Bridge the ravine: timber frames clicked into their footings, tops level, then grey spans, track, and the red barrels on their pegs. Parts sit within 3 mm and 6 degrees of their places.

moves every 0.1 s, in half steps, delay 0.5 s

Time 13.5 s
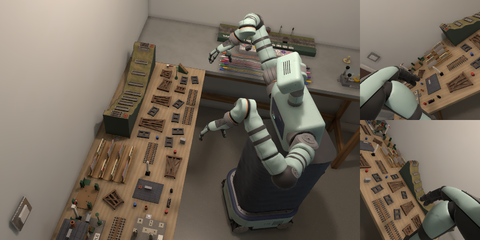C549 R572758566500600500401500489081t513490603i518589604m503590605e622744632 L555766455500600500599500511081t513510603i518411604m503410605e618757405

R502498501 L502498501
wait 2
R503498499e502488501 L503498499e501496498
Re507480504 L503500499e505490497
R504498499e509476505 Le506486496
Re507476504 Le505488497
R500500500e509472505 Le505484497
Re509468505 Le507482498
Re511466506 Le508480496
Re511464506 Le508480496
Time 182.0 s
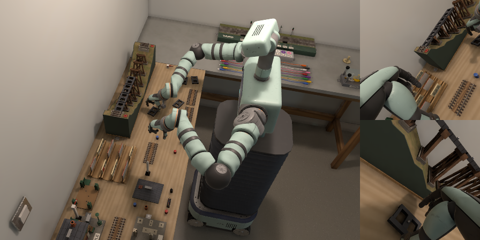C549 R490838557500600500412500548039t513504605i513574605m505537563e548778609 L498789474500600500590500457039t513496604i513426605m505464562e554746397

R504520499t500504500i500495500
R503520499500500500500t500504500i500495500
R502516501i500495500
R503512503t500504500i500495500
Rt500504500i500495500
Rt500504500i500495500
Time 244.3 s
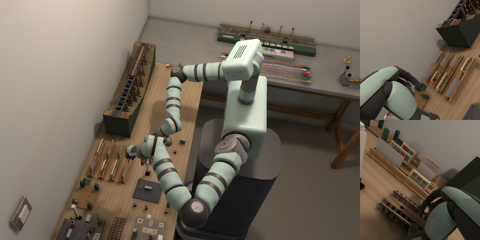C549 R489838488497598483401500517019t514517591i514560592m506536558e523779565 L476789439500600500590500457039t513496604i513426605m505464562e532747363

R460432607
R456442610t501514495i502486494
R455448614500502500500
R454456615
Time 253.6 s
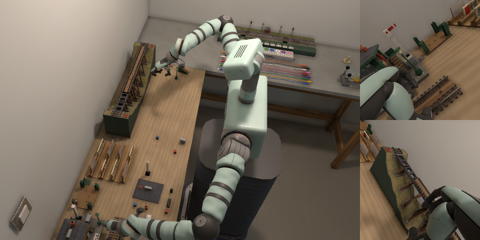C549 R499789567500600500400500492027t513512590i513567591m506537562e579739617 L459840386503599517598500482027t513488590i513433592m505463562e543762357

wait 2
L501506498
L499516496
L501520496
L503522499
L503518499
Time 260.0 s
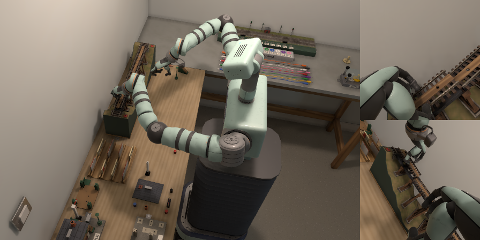C549 R499789568500600500400500492027t513512590i513567591m506537562e579738617 L451802538503598517598500481020t514484591i514440592m505462553e500764456

L501500496507502498500
L504502495507502498500t499485494i503516493m500500499
L502504494504502499500
L501506496
L503508497
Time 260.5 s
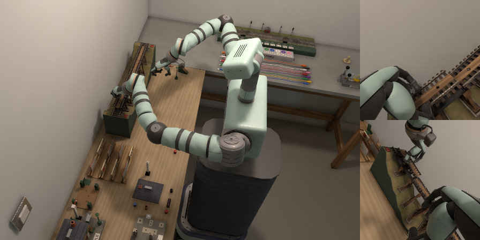C549 R499789568500600500400500492027t513512590i513567591m506537562e579738617 L450801537503598517598500481020t514484591i514440592m505462553e500764455

L503510497
L503510497
L501508496
L501506496
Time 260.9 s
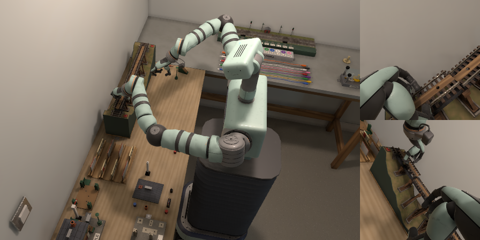C549 R499789568500600500400500492027t513512590i513567591m506537562e579738617 L450803537505598521598500480020t513484591i514440592m505462553e499766453

hold
hold
L503496497501500498500
L503488497
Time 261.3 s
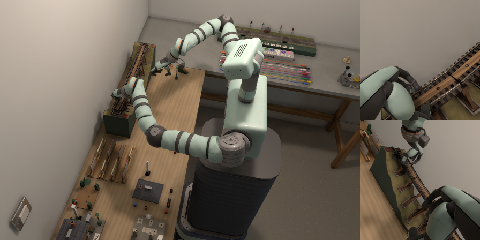C549 R499789568500600500400500492027t513512590i513567591m506537562e579738617 L450805537504598521598500480020t513483591i514440592m505462552e499767453

L501480496
L503476497
L505482497
hold
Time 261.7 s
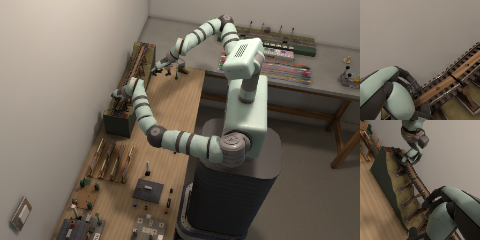C549 R499789568500600500400500492027t513512590i513567591m506537562e579739617 L450805537504598521598500480020t513483591i514440592m505462552e499767453

hold
hold
L501498498506496500500
L501498498511492499500
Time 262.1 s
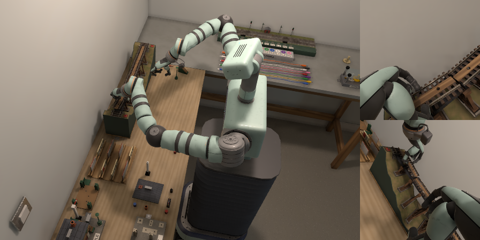C549 R499789568500600500400500492027t513512590i513567591m506537562e579738617 L450803537505598522598499480020t512483591i514440592m505462552e499766453

L503500497508492501500t502485494e498502493
L503504497506494500500
L503506497
L501508496
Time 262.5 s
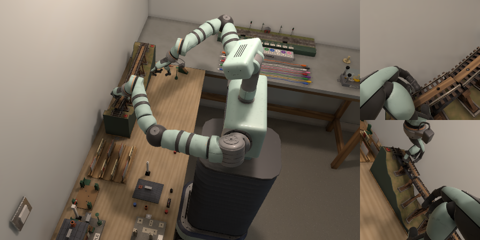C549 R499789568500600500400500492027t513512590i513567591m506537562e579738617 L451802537505598522598499480020t512483591i514440592m505462552e499765453

L501510496
L503510497
L503506497
L503504497
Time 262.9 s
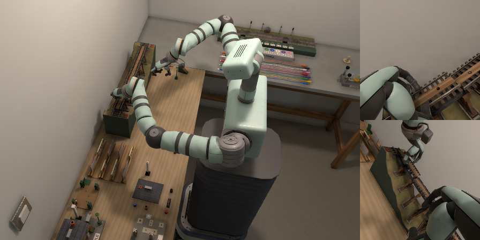C549 R499789568500600500400500492027t513512590i513567591m506537562e579739617 L450803538504596528599500485020t513483591i514440592m505462552e499766451

hold
hold
L501498498
hold
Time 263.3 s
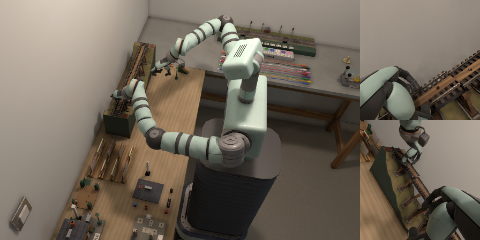C549 R499789568500600500400500492027t513512590i513567591m506537562e579739617 L450805537504596528599500485020t513483591i514440592m505462552e499768451

hold
Rt500499503i500503504m499500503
Rt502494509i501510511m499504519
Rt500486513i502517513m498522537
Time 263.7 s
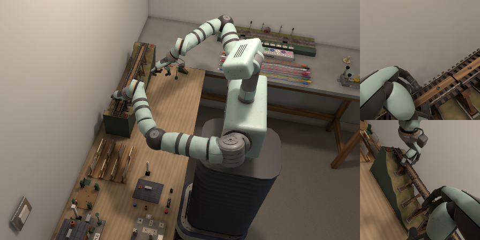C549 R499789568500600500400500492027t513512590i513567591m506537562e579739617 L450806537504596528599500485020t513483591i514440592m505462552e499768451

Rt499481510i503516508m498544538
Rt500485505i504511502m497547523
Rt499491500m501530506
Rm501516500
hold
Rt500504501i500497501m500497500 Lt501489496i502513495
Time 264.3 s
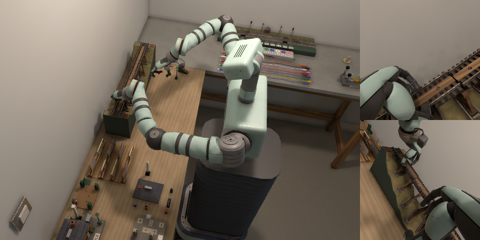C549 R499789568500600500400500492041t514505599i513578603m504540583e579739617 L450806537504596528599500485020t513483591i514440592m505462552e499768451

Rt500509501i500492500m500489499 Lt500496499i500505499
Rt500512501i500489501 L503496499t500501500i500499500
Rt500512500i501490499m500489500 L503494499t500502500
Rt500511500i501490500m500488501 Lt500503500i500497500
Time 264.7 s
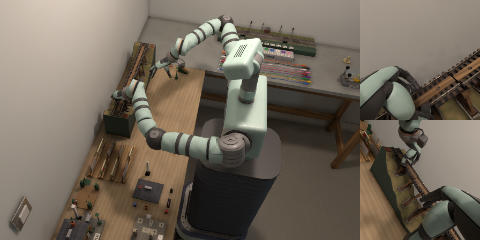C549 R499789568500600500400500492081t513490603i517587605m503586605e579739617 L450806537504596528599500485020t513483591i514440592m505462552e499768451

Rt500511500i500490500m500488501 L501492496t499504500i499494500m500501502
R502498494t500502500i500496500m500495500 L503486492i499494499m500501506
R496506482499496502500t500508499i500496499m500499499 L508474477499500502500i499496499m500501507
R489516465500490500500t500501500i500498500m500497500 L512462458497502501500m500501506
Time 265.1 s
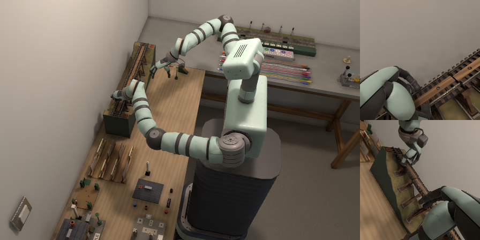C549 R499789568500600500400500492068t513498605i517579606m503580605e579739617 L450806537504596528599500485020t513483591i514440592m505462552e499768451

R485528440500482500500t500504500i500495500m500495500 L519460426493506502500m500500504
R485540419500476500500i500498500m500499500e432536488 L527464397491510501500t501500500m500500503
R491550402500470500500t500514498i500491499m500497499 L532470380491512501500e489488384
R501554392502468501500t500501500i500498500m500499500 L534474374489510501500
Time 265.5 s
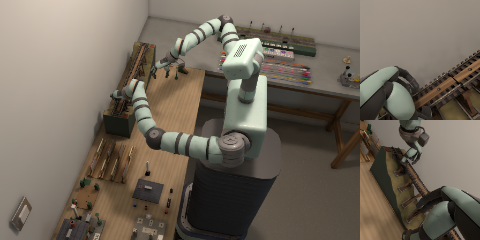C549 R499789567500600500400500492045t513510605i518568606m503567606e579739617 L450805537504596528599500485026t513487591i514435592m505463555e499768451

R512556390499468502500t500504500i500496500m500497500 L534478374489510501500
R522556391499468502500t500496500i500503500m500499500 L535480377489512502500
R532554393500468500500t500498500i500502500 L535484377487512502500
R539552393500470500500 L534486374487510500500
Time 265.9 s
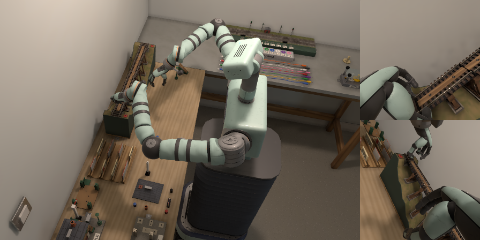C549 R496796556500600500402500479038t513513605i518564605m503564605e568745616 L454797523503597524598502481027t513488591i513433591m505464561e495766435

R546552395498472499500 L534488374489510501500
R551554399498472499500 L534488374489512501500
R556552403500474500500 L534488374487512500500
R561550409499476502500 L533490378487510500500
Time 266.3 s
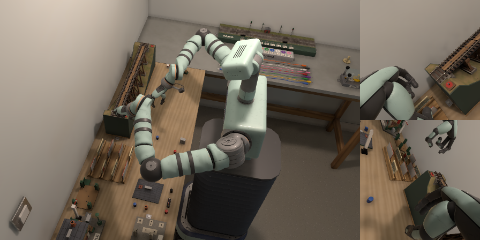C549 R497809532500600500410500456030t513518604i518560605m503562605e552757609 L461793496502598517596503473027t513488591i513433591m505464562e497763409

R559546421497478501500 L530492392489510501500
R551540437498482499500 L526492412491508501500
R534530461500490500500 L519494439493506502500
R522520480500494500500 L513494462
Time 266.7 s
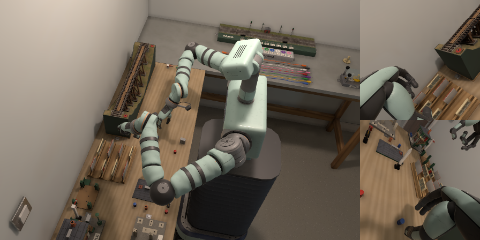C549 R506821509500600500422500437033t513516604i518562605m503562605e539771597 L468791468501600509594502465027t513488591i513433591m505464562e508758384

R511508493 L506496483
hold
R501498503 L501496503498500499500
hold
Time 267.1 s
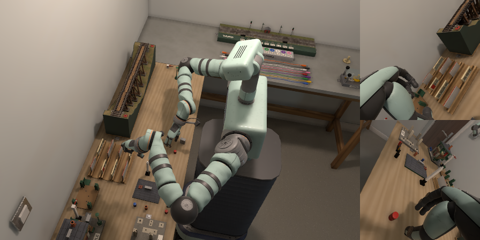C549 R518832491500600500433500426033t513516604i518562605m503562605e534785584 L474789444500600502591501458027t513488591i513433591m505464562e526750366

hold
hold
hold
L503498503
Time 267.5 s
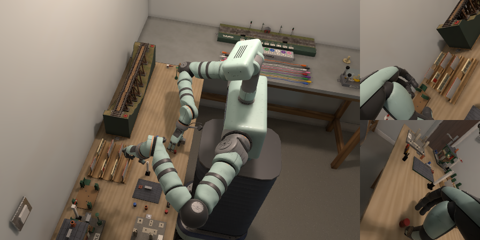C549 R521835488500600500435500424033t513516604i518562605m503562605e534788581 L475789439500600501590501457027t513488591i513433591m505464562e532747363

R503498503 L504498506
hold
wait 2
R502508501t500504500i500496500m500496500
R503520499t500510500i500491500m500490500
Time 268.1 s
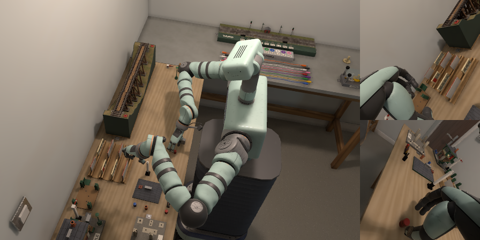C549 R521835488500600500435500424033t513516604i518562605m503562605e534788581 L475789439500600500590500457027t513488591i513433591m505464562e531747363

R503524499t500511500i500488500m500488500
R502526501t500502500i500498500m500499500
R502522501t500505499i500497499m500499499
R504514501t500502500i500497500m500497500
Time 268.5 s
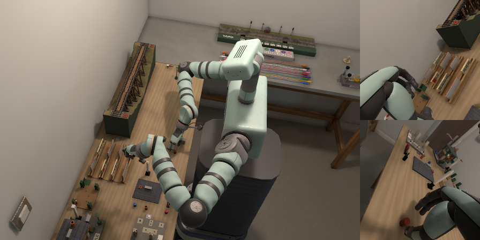C549 R521835489500600500435500424033t513517604i518562605m503562605e534788581 L476789440500600500590500457027t513488591i513433591m505464562e531747363

hold
Rt500503500
Rt500504499i500497499
Rt501509498i500494498m500498499
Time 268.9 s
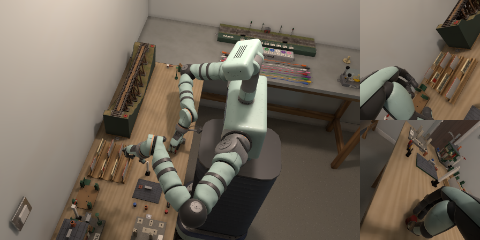C549 R521841488500600500435500424016t513525604i518554605m503554605e536792581 L476789440500600500590500457027t513488591i513433591m505464562e531747363

Rt500507498i500495498m500499499
Rm500498499
Rt501507498i499495499
hold
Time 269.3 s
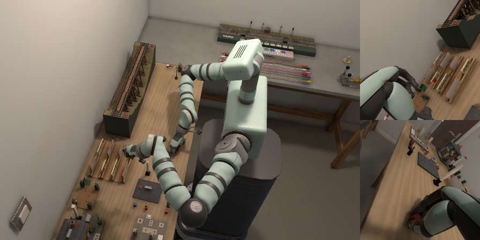C549 R521843488500600500435500424010t513528604i518551605m503550605e537793581 L476789440500600500590500457027t513488591i513433591m505464562e531747363

R501496504t501508498i499494498m500497499
R492490516m500496499
R483480532
R469468555e503444547
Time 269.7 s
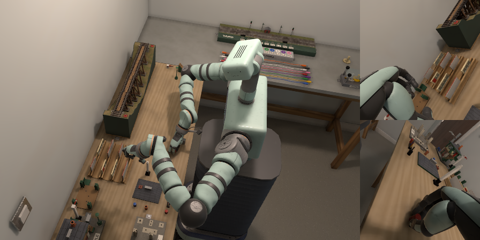C549 R521843488500600500435500424007t513530604i518549605m503550605e537793581 L476789440500600500590500457027t513488591i513433591m505464562e531747363

R457458576t501507498i500496499m501498499
R448448592t501506498i500497499
R443444599t501505498m500499499
R441442600t500504499
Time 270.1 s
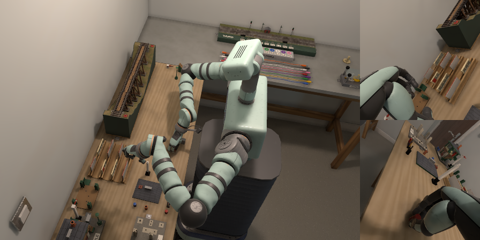C549 R520842491500600500435500424006t513530604i518549605m503549605e537792582 L476789439500600500590500457027t513488591i513433591m505464562e531747363

R439442600m500498499
R441442600t501508498i499494498m500497499
R440442602t501510497
R440442602t501509497
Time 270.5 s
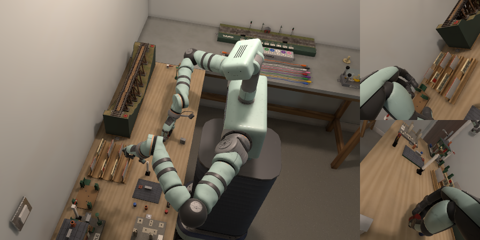C549 R509832508500600500435500424007t513530604i518549605m504549605e540777595 L476789440500600500590500457027t513488591i513433591m505464562e531747363

R441442600t501508498
R441444598t501506498i500496499
R446448591
R456454574t500505498m501498499
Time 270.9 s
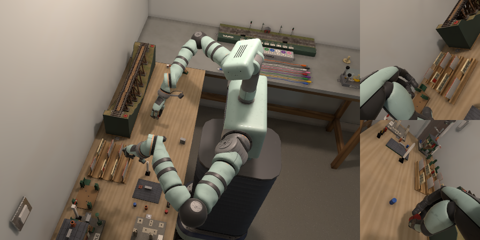C549 R496820530500600500435500424007t513530604i518549605m503549605e548758606 L476789440500600500590500457027t513488591i513433591m505464562e531747363

R469466553t500504499i500497499
R486482529
Rt500505499i499496499
Ri499497499
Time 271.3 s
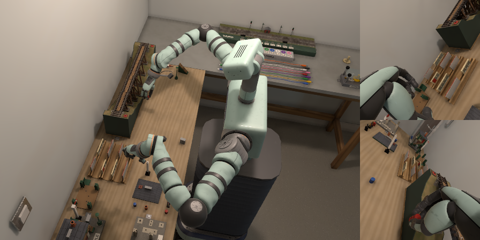C549 R482808552500600500435500424007t513530604i518549605m503549605e555749610 L476789440500600500590500457027t513488591i513433591m505464562e531747363

R503498499t500504499i500498499m500499500
Ri500498499
B498494500
B496483500
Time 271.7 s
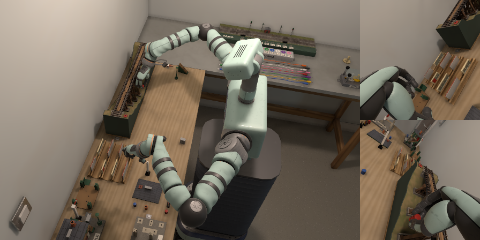C549 R476802562500600500435500424007t513529604i518549605m504549605e555748611 L476789440500600500590500457027t513488591i513433591m505464562e531747363

R505496504499500502500t500503499 B493470499
R508498513 B490460499
B487451499
B486444499
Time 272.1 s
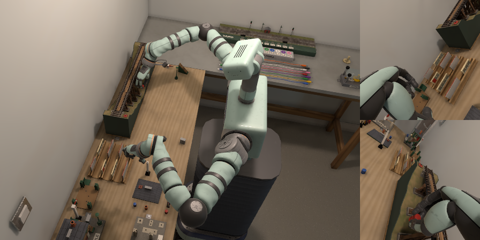C549 R476803562500600500435500424008t513529604i518549605m504550605e555748611 L476789440500600500590500457027t513488591i513433591m505464562e531747363

B485440498
B485440498
Rt500504499m500498499 B485441499
B486444499
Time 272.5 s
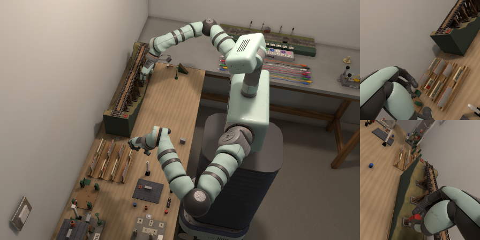C549 R482802575500600500435500424008t513529604i518549605m504550605e561748622 L481789453500600500590500457027t513488591i513433591m505464562e535747375

B487451499
Rt501505499 B489459499
B492469499
B496481499
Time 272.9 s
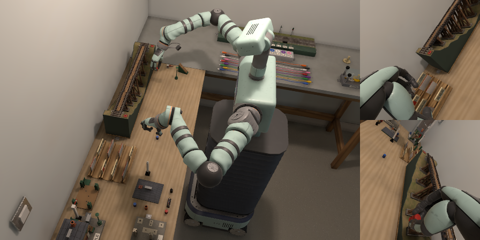C549 R494803601499600500435500424008t513529604i518549605m504550605e572748646 L493789479500600500590500457027t513488591i513433591m505464562e546747399

hold
Rt500503499
hold
hold
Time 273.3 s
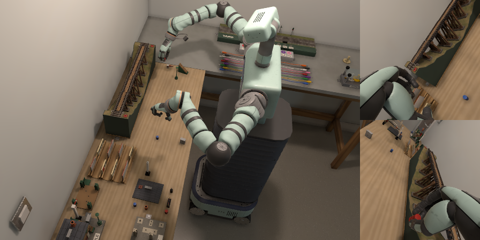C549 R504803621499600499435499424007t513529604i518549605m503549605e582748666 L502789499500600499590500456027t513488591i513433591m505464562e556747419

Rt500504499
hold
hold
hold
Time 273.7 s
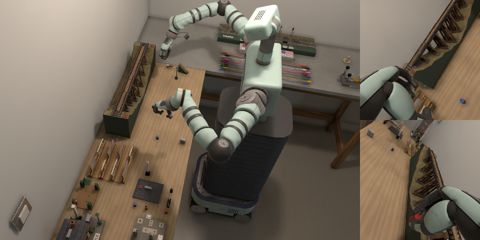C549 R504803623500600500434500424007t513529604i518549605m503549605e584748671 L502789501500600500590500456027t513488591i513433591m505464562e558747424

hold
hold
R498478506
R492462518
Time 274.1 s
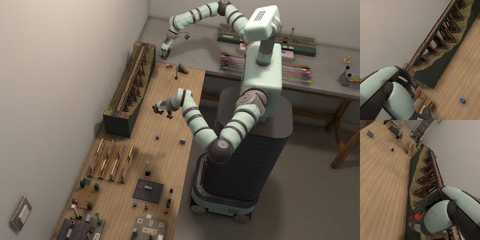C549 R505802623499600500434500425008t513529604i518549605m503549605e585748671 L503789501500600500590500456027t513488591i513433591m505464562e557747424

R472458545
R453464571
R441480588
R436496595500498500500
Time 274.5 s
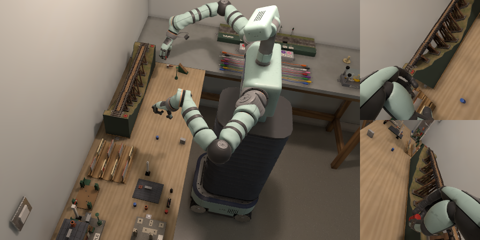C549 R504802623500600500434500424007t513529604i518549605m503549605e585748671 L503789501500600500590500456027t513488591i513433591m505464562e557747424

R445508581
R460516560
R476518538
R489516520t500505499
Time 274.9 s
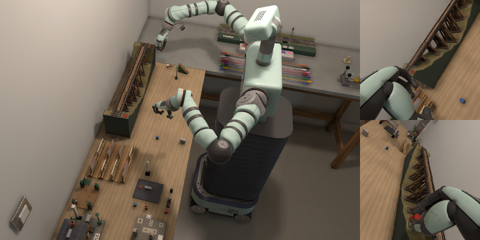C549 R497794635500600500435500424007t513529604i518549605m503549605e582747670 L503789501500600500590500456027t513488591i513433591m505464562e557747424

R499510508
Rt500504499
R502498501i500498500m500499500
Rt499503499i500499500
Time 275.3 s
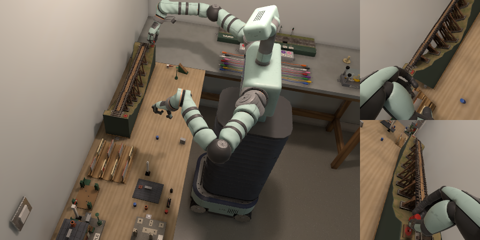C549 R485797650500600499435499424007t513529604i518549605m503549605e572752663 L503789501500600500590500456027t513488591i513433591m505464562e557747424

Rt499502499
Rt500501499
Rm500499499
Rt500501500
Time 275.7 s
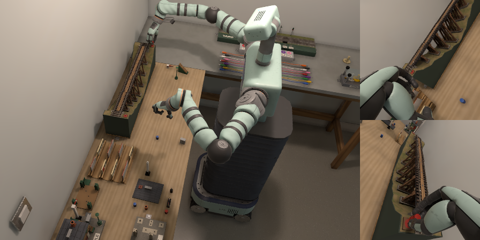C549 R484799652500600499435499424007t513529605i518549605m503549605e569754661 L503789501500600500590500456027t513488591i513433591m505464562e557747424

R505496497t500504499i499497499m500498499
Rt501506498
Ri500496499
R503498499
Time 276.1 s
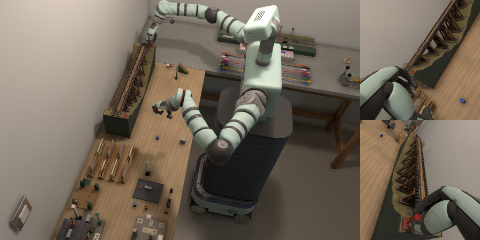C549 R484799652500600500435500424008t513529604i518550605m503550606e569754661 L503789501500600500590500456027t513488591i513433591m505464562e557747424

hold
R502500501t500506498i499495498m500497499
R501504503
R503508503
